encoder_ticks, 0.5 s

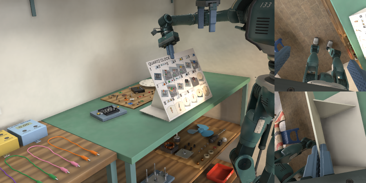R joints 70 69 -70 102 112 -77 -8, 434 -260 263, -2 54 -84, 59 -67 -45, 3. L joints 126 38 -98 105 -59 97 -114, 392 140 452, 0 0 -100, 0 -100 0, 110. Torso joints 489. Base. Camera 756 1162 571, -9 -94 -32, -99 11 -5
2840,2837,1256,3210,3327,1174,1955,3,3487,2483,929,3240,1380,3150,755,110,489,0,0,2048

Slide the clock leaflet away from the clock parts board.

2770,3075,1269,3323,3421,1185,1812,4,3487,2484,929,3241,1379,3150,755,110,489,0,0,2048
